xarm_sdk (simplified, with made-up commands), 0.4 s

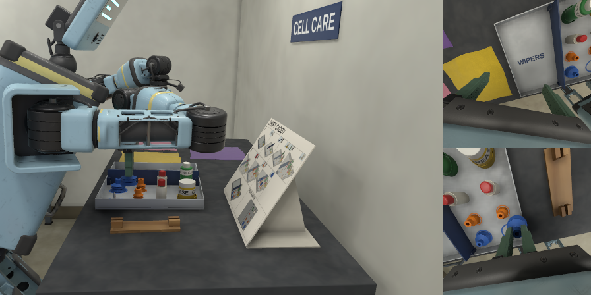R 279 -45 115, 0 -1 -100, -37 -93 1, 18. L 469 268 207, 0 -1 -100, -77 -64 1, 110. Base. Camera -8 -1172 462, 45 86 -22, 89 -45 5
right.set_servo_cartesian([279.2, -45.3, 115.2, 179.4, -0.3, -21.5])
right.set_gripper_position(135)
left.set_servo_cartesian([468.6, 268.0, 206.5, 179.5, -0.1, -50.4])
left.set_gripper_position(850)
base.move(0.0, 0.0, 0.0)

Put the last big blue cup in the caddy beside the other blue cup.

right.set_servo_cartesian([250.4, 6.9, 101.3, 179.7, 0.1, -21.4])
right.set_gripper_position(133)
left.set_servo_cartesian([468.5, 267.9, 206.8, 179.5, -0.2, -50.4])
base.move(0.0, 0.1, 0.0)
